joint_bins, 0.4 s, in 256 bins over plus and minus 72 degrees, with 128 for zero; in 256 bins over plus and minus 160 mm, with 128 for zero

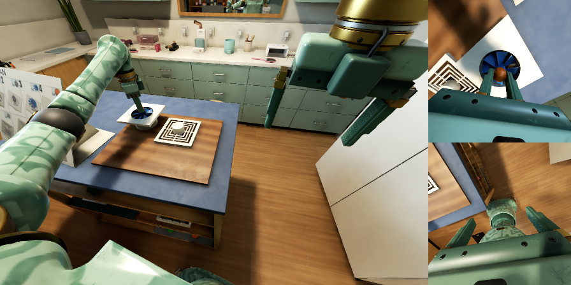R joints 138 22 -91 103 -94 115 -137, 410 -54 1108, 0 0 -100, 0 -100 0, 110. L joints 77 50 -33 61 115 -146 -168, 574 512 920, 0 -1 -100, 67 74 -1, 26. Torso joints 229. Base. Camera 189 27 1263, 64 24 -73, 35 -94 0

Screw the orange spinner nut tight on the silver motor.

128 128 128 129 128 128 128 255 130 130 125 130 131 128 140 90 128 128 128 128
